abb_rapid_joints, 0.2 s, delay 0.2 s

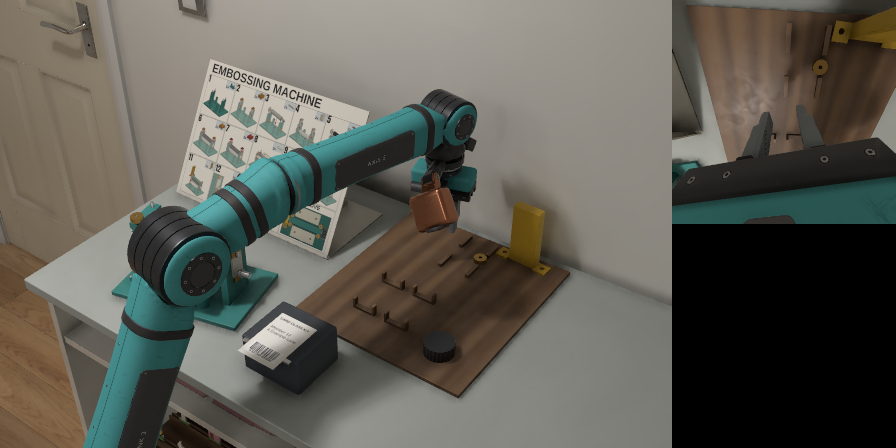R joints 33 21 72 0 87 153, 742 -437 107, 0 0 -100, -10 -100 0, 33. Base. Camera -660 -690 1117, 77 26 -58, 29 -96 -3
MoveAbsJ [32.7,21.1,71.8,0.1,87.0,152.8], vmax, fine, tool0;
g_MoveTo 32.8;
Set_base [0.0,0.0,0.0];

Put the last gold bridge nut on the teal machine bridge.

MoveAbsJ [35.8,27.9,67.0,0.1,85.0,154.8], vmax, fine, tool0;
Set_base [0.1,0.0,0.0];
